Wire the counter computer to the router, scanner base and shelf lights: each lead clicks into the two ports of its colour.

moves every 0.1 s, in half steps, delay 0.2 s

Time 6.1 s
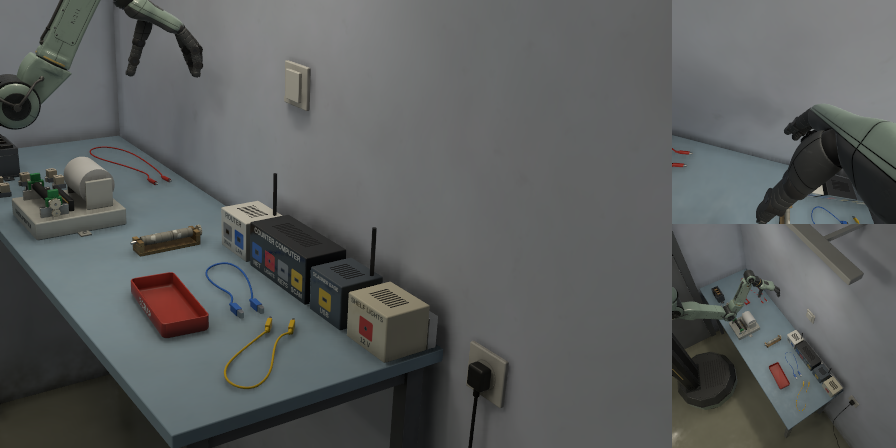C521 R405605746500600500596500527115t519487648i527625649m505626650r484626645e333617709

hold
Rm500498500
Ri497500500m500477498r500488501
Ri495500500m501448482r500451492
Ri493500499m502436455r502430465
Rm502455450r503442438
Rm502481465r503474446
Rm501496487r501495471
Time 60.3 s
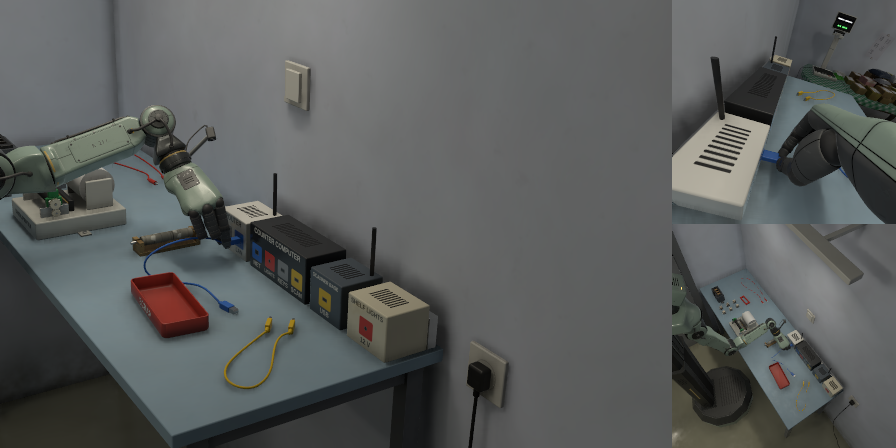C521 R445675674531594513543499409000t518550646i522569650m508554580r487550572e339635648

R499496498t500496501i499503501m500501502
R497488497t500501500m500500502
R494478496i500498500m500500501
R492468494
R486458490
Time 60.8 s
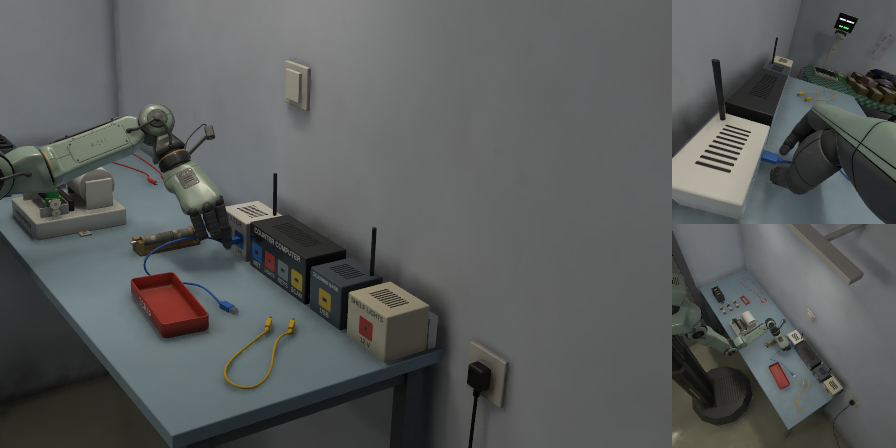C521 R445674674531594514543499410012t520534649i520578651m508552589r487549580e338635647

R480452486
R477452483
R477456483
R480466486
R484476491
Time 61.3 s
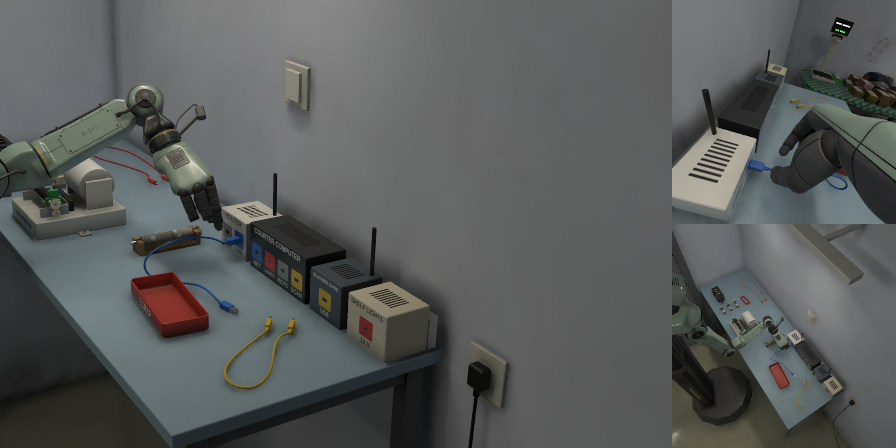C521 R441662671531594514543499410010t520535649i521577650m508552590r487549580e336636646

R492486494
hold
hold
hold
Rt500499500i500502500
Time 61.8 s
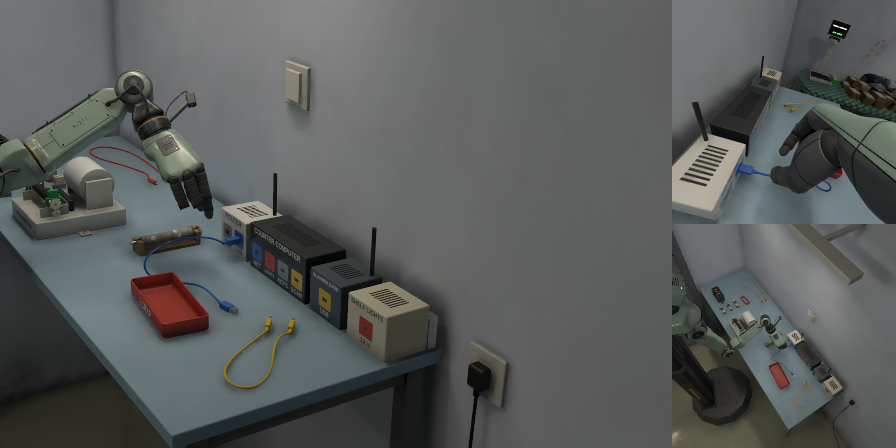C521 R437656668531594514543499410010t520535649i521577650m508552590r487549580e335637645

Rt499489502i499514502
Rt499472503i498531502
Rt500460500i499541498
Rt501464496i500532495
hold
hold
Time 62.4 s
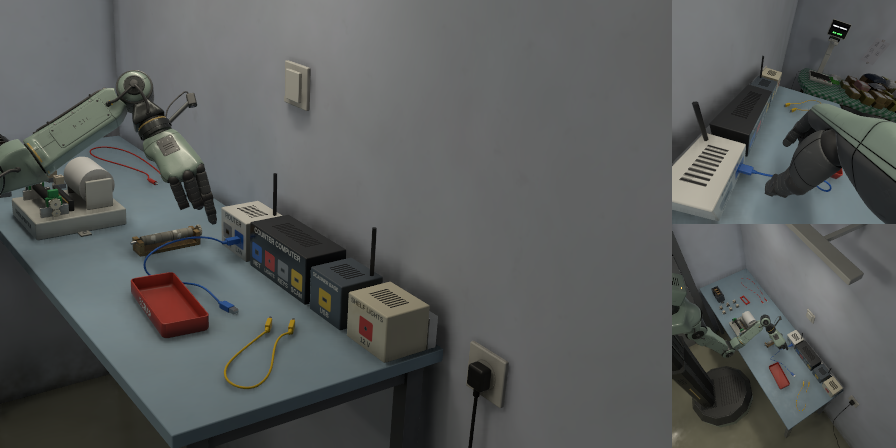C521 R437656668531594514543499410052t519509652i519608652m508552590r487549580e335637645

Ri500502500
hold
hold
hold
R504502494503506501500t499509501i500497501
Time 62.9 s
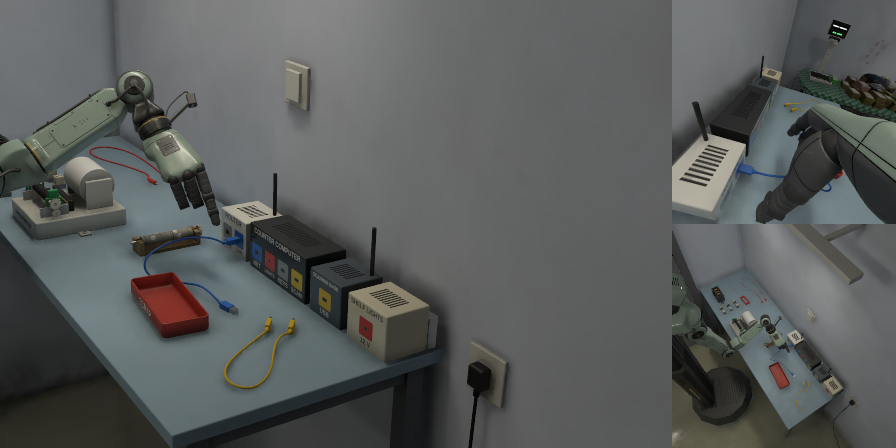C521 R437656668531594514543499410083t520487647i519626648m508552590r487549580e335637645

R508504487504512501500t500513502i500494502
R512504481504518501500t500514501i500491501
R513506476504524501500t500512501i500489501
R515508471506528500500t500511500i500490500
R518508466508530499500t500509497i500490499
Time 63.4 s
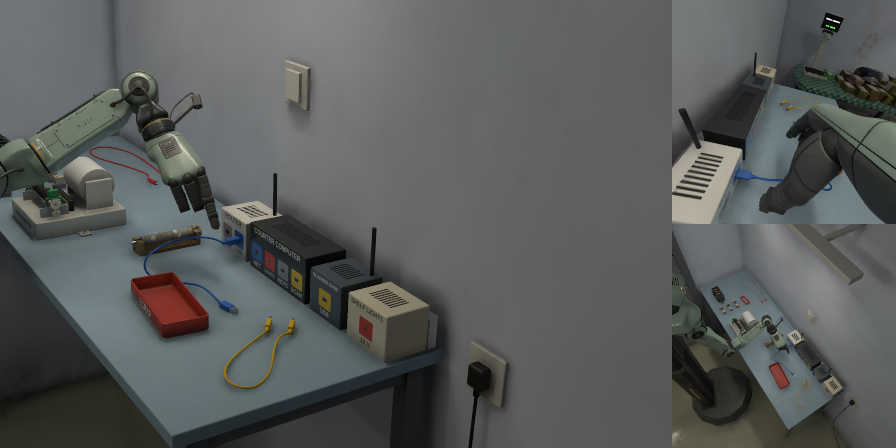C521 R439657666532594514536502407067t520499649i519618650m508552590r487549580e337636645

R516512462507532502500t500510491i500490499
R514516461506534500500t501511483i500490493
R512518462506534498500i501490488
R509522461504532501500t502505489i502491484
R509520461503532501500t501506495i502492487
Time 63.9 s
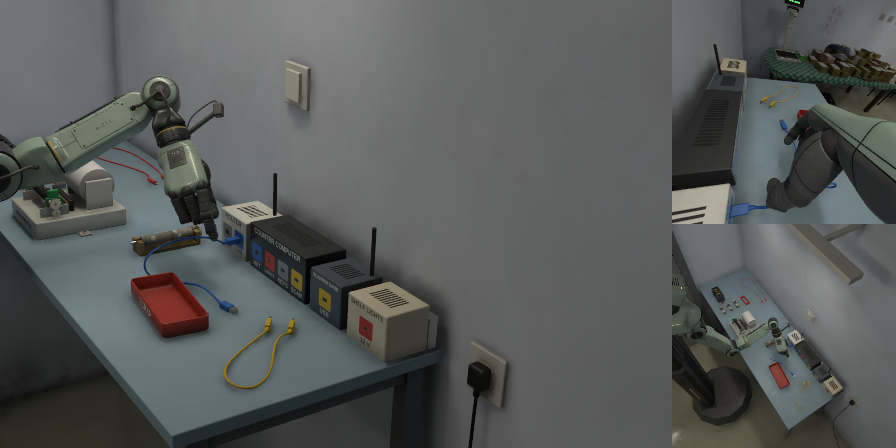C521 R444660656535593510506508401039t520518640i520600648m508552590r487549580e344634646

R509520459502532499500t501507497i502491493
R506522458501532497500t500504499i500496498
R504522458501534497500t500501500i500497500
R502524459502534499500t500499500i500497500
R502526457502532499500t500501500
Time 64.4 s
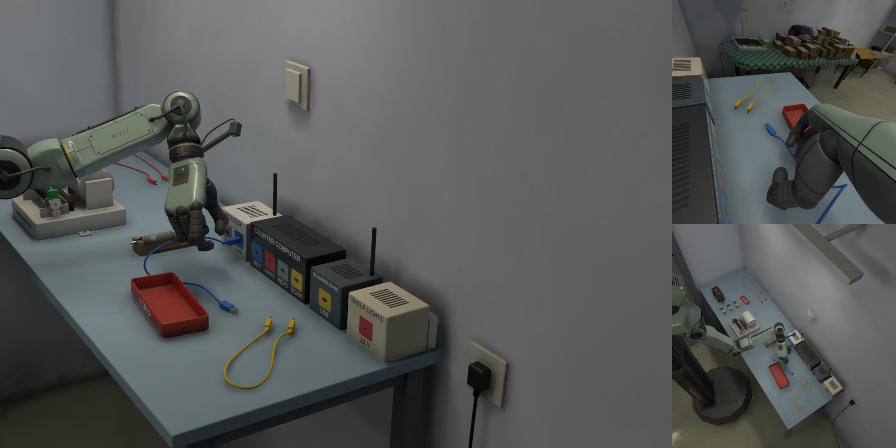C521 R446666644538592501475512404023t522527629i522585630m508552590r487549580e350631645

R500528460499530498500t500501500i500499500
R497528463497530499500t501506499i501494498m500500498r500500498
R498524469497524499500t500501500i500499500m500501500r500499500
R498518475499518498500t500501500i500498500m500500501
R496512482500514500500t500500501i500502501m500500501r500500501
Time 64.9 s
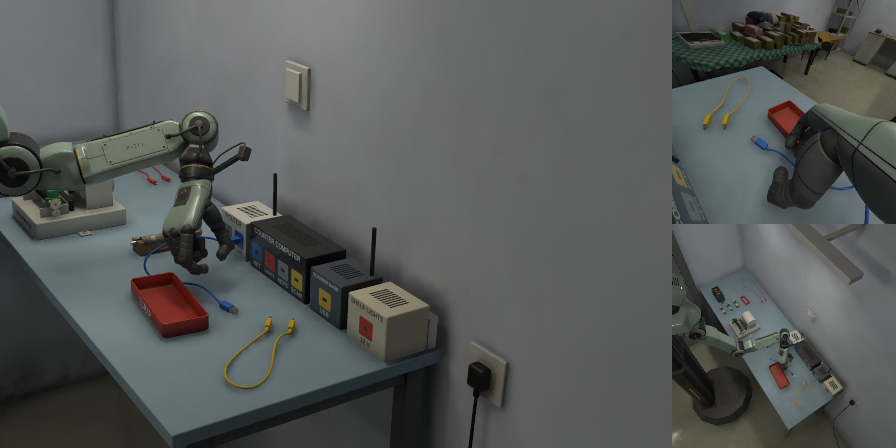C521 R446674632538592490447513416019t522529628i523582630m508552589r487549579e356629643

R498506488500508500500t500501500
hold
R500502500
R498502501
hold
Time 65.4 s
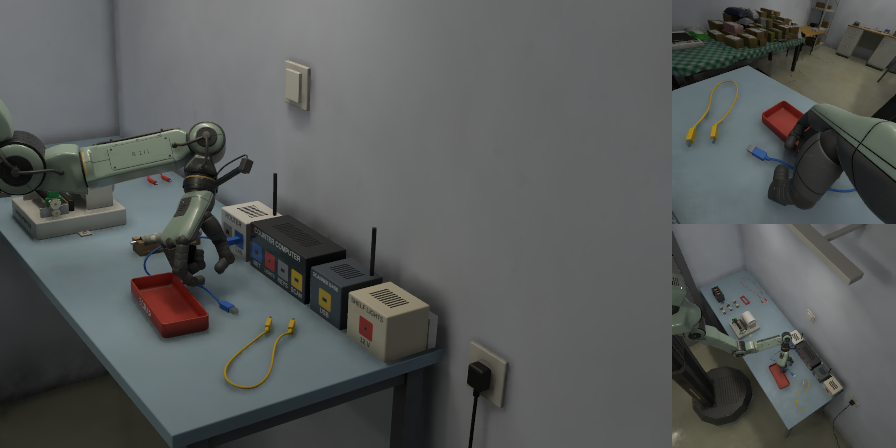C521 R446677628538591485438513422017t522531629i523582630m508552590r487548580e357628642

R502500499498502501500t500502500i500498500
R511506496498504505500i500498499
R520514491499506509500t501509497i501492497m500500497r500500497
R526520484498508513500t500501500i500499500m500501500r500499500
R529520481497510516500t500504499i500495499m500500499r500500499
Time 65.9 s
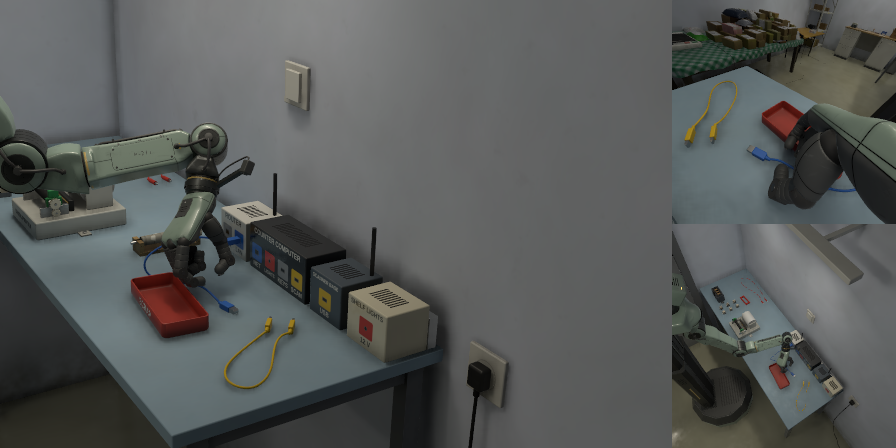C521 R447678627536592484437511423015t522532629i523580630m508552590r487548580e359627642

R526516478497510516500t499497502i499503502m500500502r500500502
R517512477497510516500
R510514481498510513500t500497501r500500501
R506520487498506507500i500501500
R502520493
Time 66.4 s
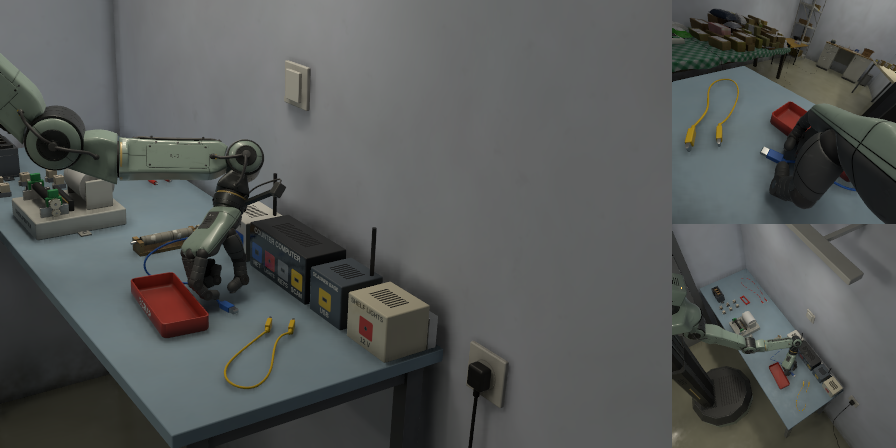C521 R453683622521595479429499429012t522535629i523578630m508552589r487548580e377614643

R499514498
R498506501
hold
hold
hold
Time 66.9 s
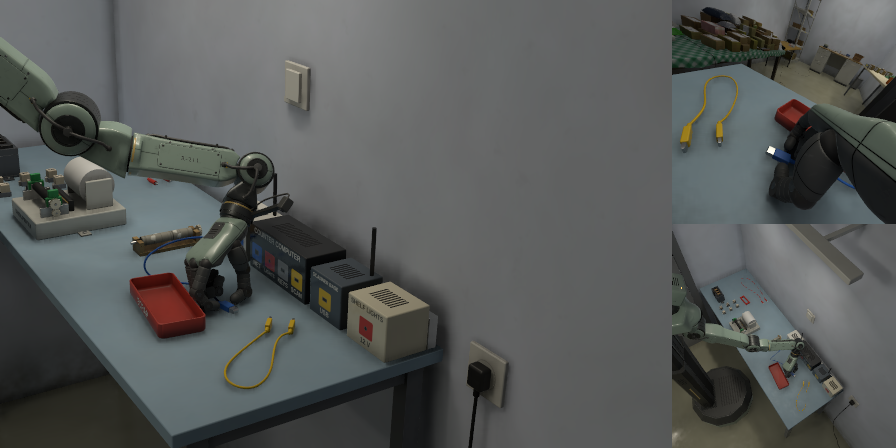C521 R453687620517596477428496431013t522533629i523579630m508553590r487548580e382609643

Rt500502500i500498500
Rt500505500i501495500
R500500500501500502500
Ri501495500
Ri500495500
Rt500501500i500495500
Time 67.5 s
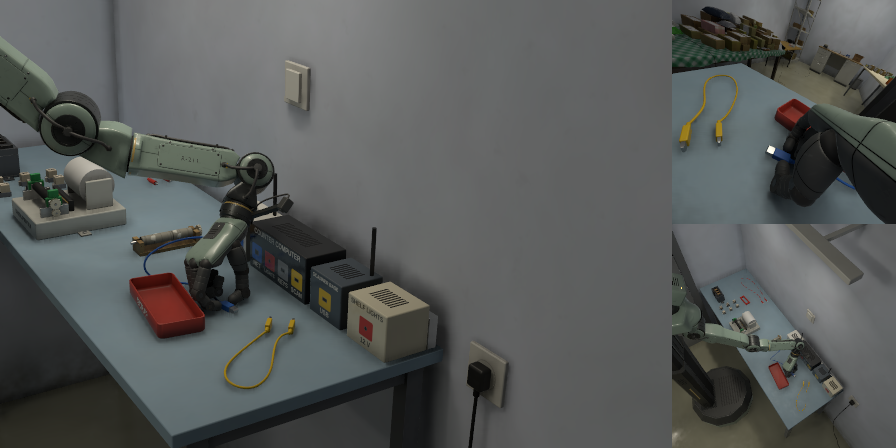C521 R453687620516596478428496431007t523538629i524575631m508553590r487548580e382609643

Rt500502500i500495500
Rt500499500i500500499
R500502500t500502499i501497499m500500499r500500499
R500504500t500505497i501494497m500500496r500500497
Rt500508497i501491497r500500496
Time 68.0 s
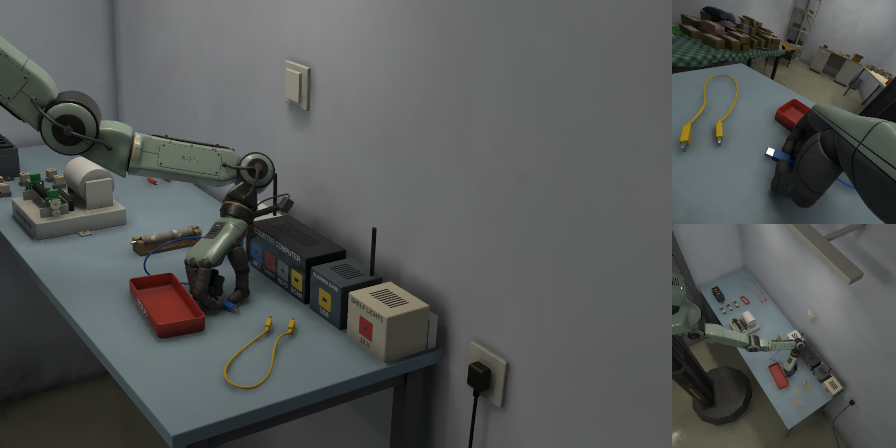C521 R453687620516596478428496431004t522538629i524570631m508553590r487548580e383609643

R500502500t501507497m500500496
Rm500500496r500500496
R500504500t501508497m500500496
Rm500500496r500500497
Rm500500496r500501497
